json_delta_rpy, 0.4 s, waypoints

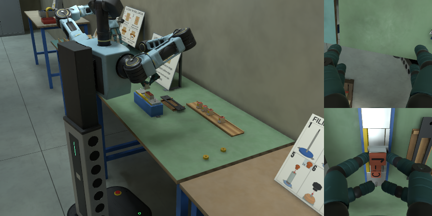R 320 14 145, 0 -1 -100, 98 -18 0, 21, tips 19 -19 131, 19 19 131, -19 13 105, -19 -13 105. L 363 440 314, 0 0 -100, 0 -100 0, 112, tips 19 66 131, 19 -66 131, -19 -66 131, -19 66 131. Base. Camera -736 -1400 826, 57 70 -42, 77 -63 0

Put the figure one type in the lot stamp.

{"right": {"position": {"x": -3.4, "y": 8.9, "z": -28.6}, "rotation": {"roll": 0.8, "pitch": 0.2, "yaw": -0.7}, "grip": 0.06, "thumb": {"thumb_x": -0.4, "thumb_y": 6.1, "thumb_z": -1.9}, "index": {"index_x": 0.0, "index_y": -9.8, "index_z": -3.4}, "middle": {"middle_x": 0.0, "middle_y": 0.0, "middle_z": -0.3}, "ring": {"ring_x": 0.0, "ring_y": 0.0, "ring_z": -0.3}}, "left": {"position": {"x": 0.3, "y": -0.9, "z": 0.2}}, "base": {"forward": 0.0, "left": 0.1, "turn_left": 0.0}}
